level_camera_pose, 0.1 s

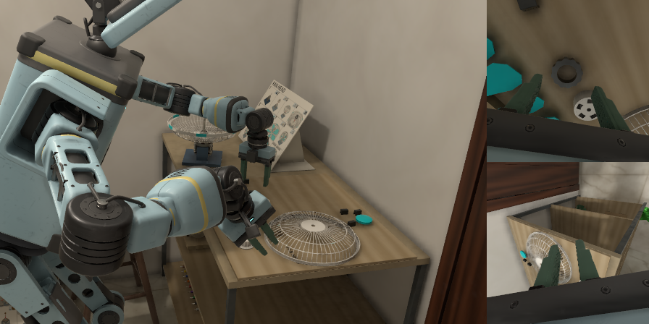R 92 580 964, 53 80 29, -68 60 -42, 23. L 84 679 1536, 0 100 0, 88 0 -47, 72. Base. Camera 754, 3 37 93, 100 -7 0
R523645491553580529432560458023 L521670634500600500588500453072 B500500500

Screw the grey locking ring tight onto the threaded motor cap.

hold
